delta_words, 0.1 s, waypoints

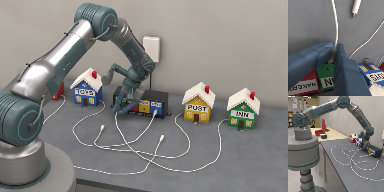R -97 1038 1659, -41 91 10, -88 -42 22, 8. Base. Camera 1080, 1 51 86, 100 -1 0

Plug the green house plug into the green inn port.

R away 3 tipaway 0 close 7 B501499500
